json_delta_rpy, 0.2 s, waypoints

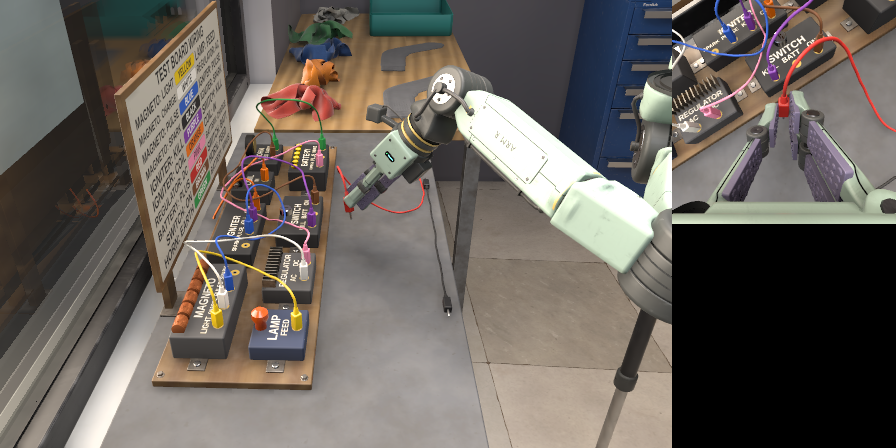R 708 -18 113, 58 -23 -78, -52 -84 -15, 11. Base. Camera 697 854 594, 5 -85 -52, -100 -4 -2

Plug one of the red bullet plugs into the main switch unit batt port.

{"arm": {"position": {"x": 18.3, "y": -19.0, "z": -3.0}, "rotation": {"roll": -7.0, "pitch": -4.6, "yaw": 4.8}, "grip": 0.00}}
